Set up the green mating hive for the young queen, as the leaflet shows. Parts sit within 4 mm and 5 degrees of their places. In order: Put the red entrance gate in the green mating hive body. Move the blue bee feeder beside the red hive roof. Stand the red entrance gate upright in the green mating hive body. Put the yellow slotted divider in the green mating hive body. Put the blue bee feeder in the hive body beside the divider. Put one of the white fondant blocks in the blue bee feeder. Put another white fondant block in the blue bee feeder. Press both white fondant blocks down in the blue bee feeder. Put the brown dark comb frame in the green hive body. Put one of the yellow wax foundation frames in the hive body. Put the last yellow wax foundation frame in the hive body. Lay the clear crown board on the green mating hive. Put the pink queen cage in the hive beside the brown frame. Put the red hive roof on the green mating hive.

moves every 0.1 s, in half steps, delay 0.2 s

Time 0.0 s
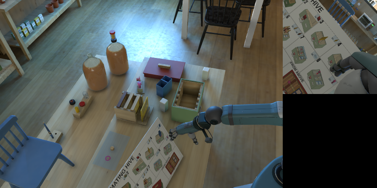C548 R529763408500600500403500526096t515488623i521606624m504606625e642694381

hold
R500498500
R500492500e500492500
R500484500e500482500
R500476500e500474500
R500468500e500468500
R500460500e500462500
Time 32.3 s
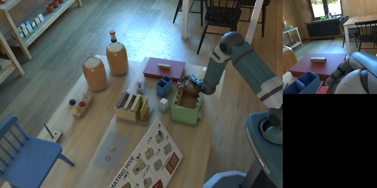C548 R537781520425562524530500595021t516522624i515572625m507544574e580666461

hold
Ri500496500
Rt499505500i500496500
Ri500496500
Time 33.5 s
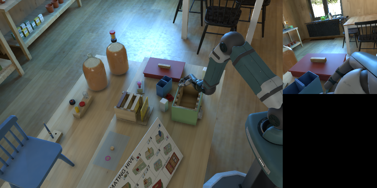C548 R537781520425562524530500595001t516535624i516560625m507544574e580666461

Rt499504500i500495500
Rt499505500i500495500
Rt499504499i500497499
Rt500509497i502492497m500499498
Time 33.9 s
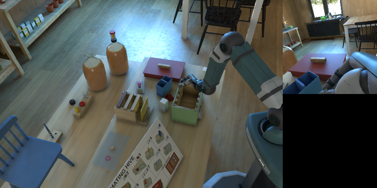C548 R537781520425562524530500595000t516540625i516554626m507544574e580666461

Rt500513495i502487495m500500497
R500496500t500506499i501496499m500500497
R500488500t499502499i500501500m500500497
R497476501m500499500
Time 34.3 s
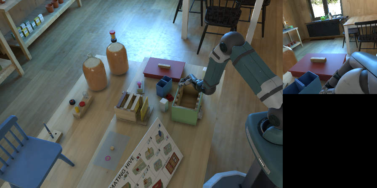C548 R537781520425562524530500595000t516541625i517550625m507544572e580666461

R496464500t500504498i501499499m500500501
R502450496t500503499i500499500m500500502
R515436487500502500500i500501500m500500502
R535436472501504503500t500504499i500500499
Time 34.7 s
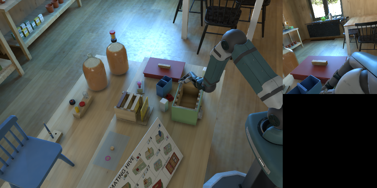C548 R537776520425562524530500595000t515539625i517550625m507543571e581662459

R558452454503508503500t500506498i500497499m500500499
R572468443502510505500t500504499i500501500m500500499
R577474438502510505500t500503499i500501500m499500500
R560480451503508503500m500500501
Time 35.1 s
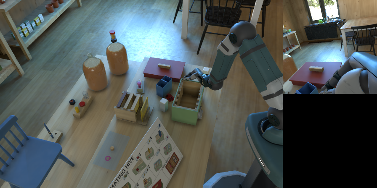C548 R546764513425560527534500594000t515539625i517550625m507543572e586650454

R530490474501504503500
Rm500500501
hold
R500502500
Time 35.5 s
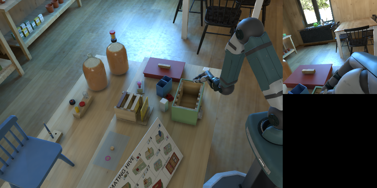C548 R556761505425558531538500592000t515539625i517550625m506543573e590645452

Rt500503499
hold
hold
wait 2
Ri500502500
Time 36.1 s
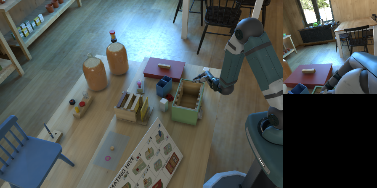C548 R555761505425558531538500592000t515539625i517550625m506543573e590646452

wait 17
Ri500502500
hold
hold
hold
hold
hold
Rt500502498
hold
Rt500503499
Ri500500499m500500498
Rt500502500i500504501m500500499
Rt499490502i499518504m500500512
Rt499471502i500539503m498515537
Rt500453499i503547500m498546550
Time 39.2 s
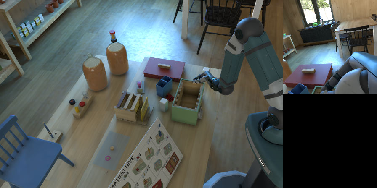C548 R555761506425558531538500592000t515538624i518550625m506543572e590646452

Ri504541496m498559539
Rt501475496m500548516
Rt501488497i502513496
Rt500495498m500509499
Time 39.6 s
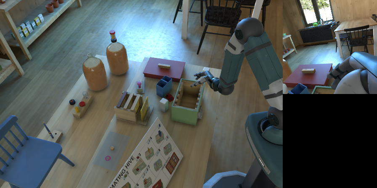C548 R555761506425558531538500592074t514498626i520594628m504581624e590646452

Rt500499500i501500500m500499500
R509502524501500489500t500513501i500490500m500488500
R524506559502498477500t500514502i500490500m500488500
R538510586502496466500t500513501i500490499m500488500
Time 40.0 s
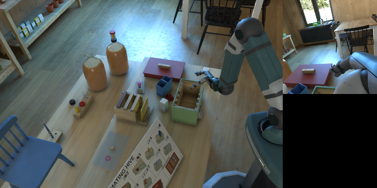C548 R555761506425558531538500592096t515487623i521603625m504604625e590646452

R545512593500494462500t500508500i500490500m500488500
R552510594498494462500t500505498i500488500m500488500
R557510592498492462500t500508499i500488500m500488500
R562510590497492463500t500510500i500489500m500488500
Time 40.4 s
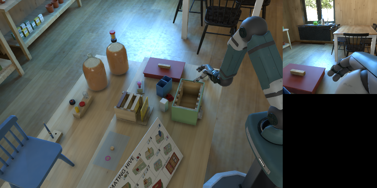C548 R562764520438572530535491593071t515503625i521590625m504589625e595646454

R567512590496492465500t500512500i500488500m500488500
R570512587496490465500t500511500i500489500m500495500
R572512583495490467500t500510500i500494500m500495500
R575512581494490469500t500510500i500497500m500496500
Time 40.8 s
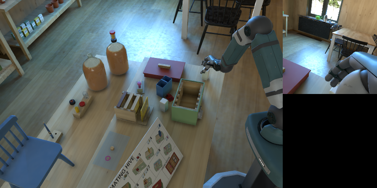C548 R574766539457587525526485595046t515513625i521575626m504573625e602648458

R578512580494490469500t500502499i500497499
R581512577492488470500t500504500i500499500
R584512571491488472500t500503499i500497499m500499499
R587512569491488472500t501508499i500495499m500497499
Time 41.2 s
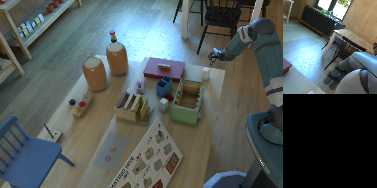C548 R589770556476595519515485598029t515524624i521568625m504568625e608655464

R588512567492486474500t500501500i500499500m500499500
R590512563492486474500t500504500i500498500m500499500
R592512560491486476500t499498501i500504501m500502501
R593512556488486477500
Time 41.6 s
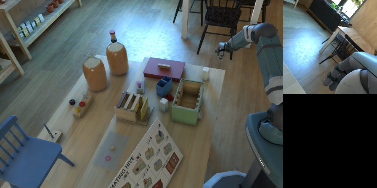C548 R607772570495599510503490599021t516529623i521564624m504565625e615665470

R597512553488486477500
R574508540492490483500
R537504519t500499500
hold
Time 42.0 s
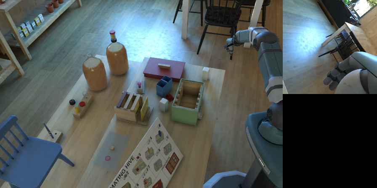C548 R627775581511599502492499600025t515527624i521567625m504567626e623680475

hold
hold
B499500503
B495500512
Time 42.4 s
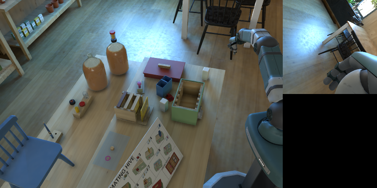C548 R631776584514599501490500599026t515526624i521567625m504567626e624685475

B489500526
R500498500 B484499540
R500500500500498500500 B479499551
B475499560
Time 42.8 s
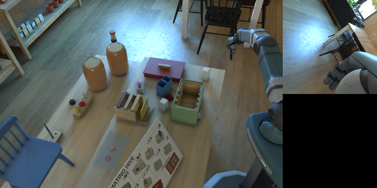C548 R627776584514599502487500599026t515526624i521567625m504567626e624685475

R498500499 B472498568
B470498576
R497500501 B468498579
B466498579
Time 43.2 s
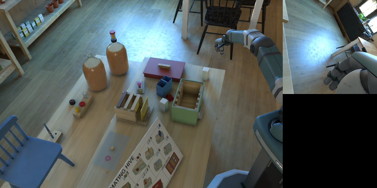C548 R605776582513599504470500595026t515526624i521567625m504567626e620685475

R498500499 B466497580
B468498578
B471498572
R500500500 B473498565
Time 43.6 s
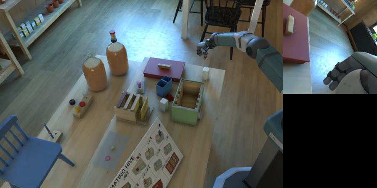C548 R575776574512599507449500586026t515526624i521567625m504567626e615685473

B476498557
B481499545
R500500500 B486499533
R500498500 B492499521
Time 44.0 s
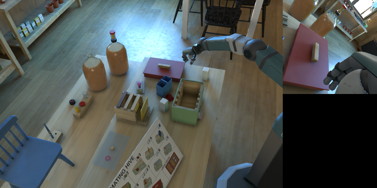C548 R553776562510599509433500574026t515526624i521567625m504567626e611685470

hold
R504500502
R500500500
hold
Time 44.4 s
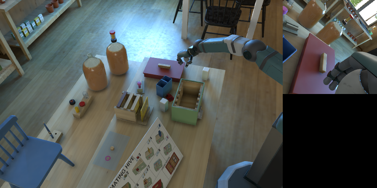C548 R546776558510599510428500570026t515526624i521567625m504567626e610685469

hold
R500500500500500500500 B500500500
B499500501
B496500503
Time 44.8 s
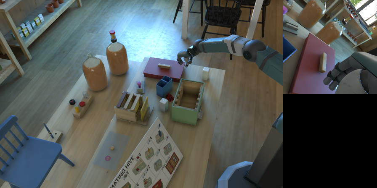C548 R546776558510599510429500570026t515526624i521567625m504567626e610685470

B491500507
B487500510
B483500513
B478500516
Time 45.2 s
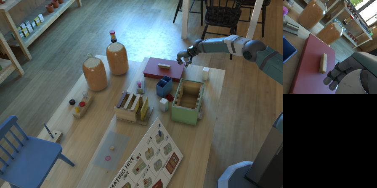C548 R545776557510599510428500569026t515526624i521567625m504567626e610685470

B473500520
R500500500 B469499523
B466499526
B462499529
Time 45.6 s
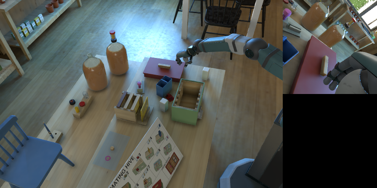C548 R544776558509599511425500566026t515526624i521567625m504567626e613685474

B458499532
B454499537
R500500500 B450498540
B447498542
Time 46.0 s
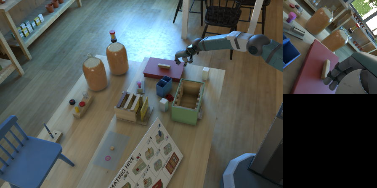C548 R542776558508599511419500559026t515526624i521567625m504567626e618685480

B444498545
B441498546
B438497550
B435497552
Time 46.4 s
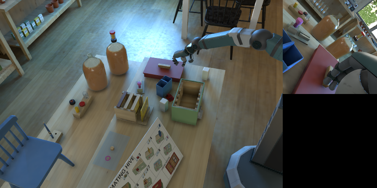C548 R540776559507599512413500549026t515526624i521567625m504567626e624685491

R500500500 B433497554
B431496555
B429496558
B427496558
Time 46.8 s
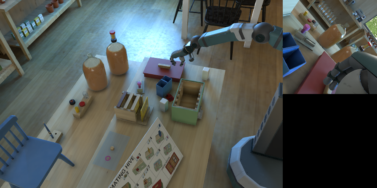C548 R536776559505599513407500536026t515526624i521567625m504567626e630685504

B424496558
B423495561
R500500500 B422495561
B421495562
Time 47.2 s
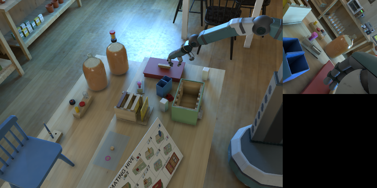C548 R532776558503599514402500519026t515526624i521567625m504567626e633685519

B421495561
B421495562
B421495562
B420495563
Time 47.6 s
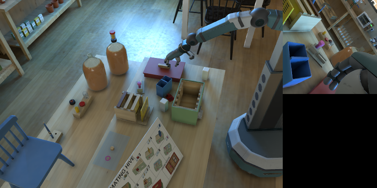C548 R528776556500599514400500501026t515526624i521567625m504567626e634685537

B421495562
B422495561
R499500497 B422495561
B423495560
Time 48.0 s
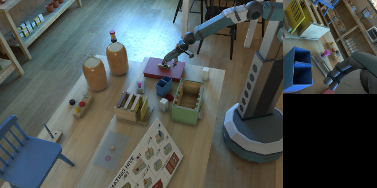C548 R524775554498599514402500483026t515526624i521567625m504567626e632685555

B425495558
B426496556
B428496553
B430496553
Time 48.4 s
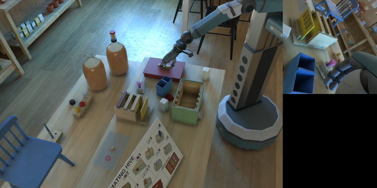C548 R521775550495599513406500465026t515526624i521567625m504567626e627685571

B433496552
B435497549
B437497546
B440497545
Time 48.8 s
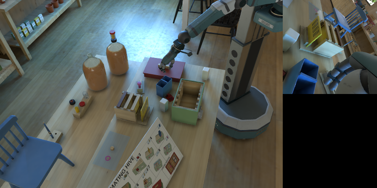C548 R518775547493599512413500450026t515526624i521567625m504567626e620685585

R500500500 B443497542
B447498538
R500500500 B450498535
B453498534
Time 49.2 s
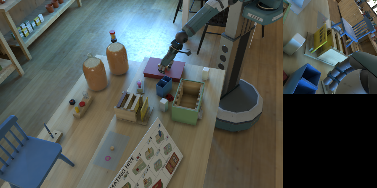C548 R516775544491599511421500438026t515526624i521567625m504567626e612685596

B457499531
B461499527
B465499525
R501500498 B469499523
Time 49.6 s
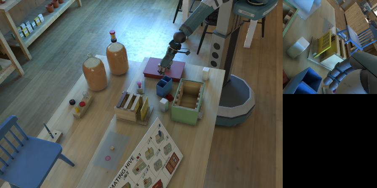C548 R515776542490599510428500430026t515526624i521567625m504567626e604685604

B473500518
R499500502 B477500514
B481500513
B486500511
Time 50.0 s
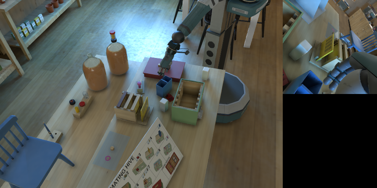C548 R514776541490599509434500425026t515526624i521567625m504567626e599685609

B490500508
B494500505
hold
hold
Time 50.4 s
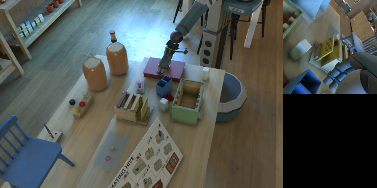C548 R513776541489599509436500423026t515526624i521567625m504567626e595685611

hold
hold
hold
hold
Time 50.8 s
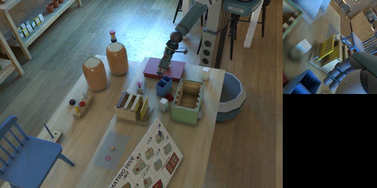C548 R513776541489599509436500423026t515526624i521567625m504567626e595685612

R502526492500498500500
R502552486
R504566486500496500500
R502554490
